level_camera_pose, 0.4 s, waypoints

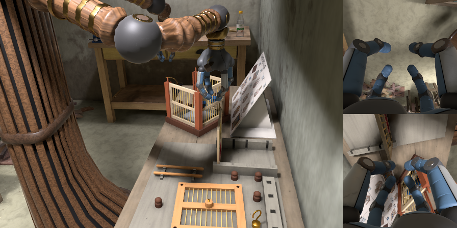R 136 436 1045, -2 100 5, -40 -6 92, 34, tips 0 -27 179, 27 0 178, 0 27 178, -27 0 178. L -72 568 2073, 0 100 1, 62 1 -79, 60, tips 0 40 179, 39 0 179, 0 -40 179, -40 0 179. Camera 673, -3 44 90, 100 7 0
R534609511498600505460494592034t500500500i500500500m500500500r500500500 L482642768500600501562501421060t500500500i500500500m500500500r500500500

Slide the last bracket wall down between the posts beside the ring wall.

R521600535500600500502500600034i501500500 L482642768500600501562501421061m500499500r499500500
